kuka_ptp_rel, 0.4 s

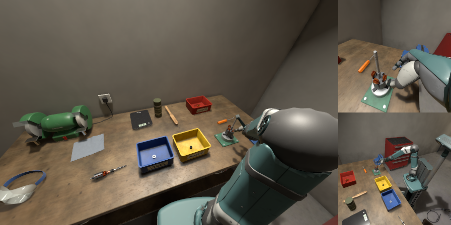R joints 43 7 130 -6 50, 463 -329 1054, 57 10 -82, 16 -99 -1, 20, tips 15 22 125, 15 72 125, 6 43 74. Torso joints 635. Base. Camera 25 164 1597, 77 -8 -64, -10 -99 0

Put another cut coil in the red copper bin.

PTP_REL {A1 -1.64, A2 4.95, A3 -0.82, A4 -4.16, A5 0.21}
GRIP(20.3)
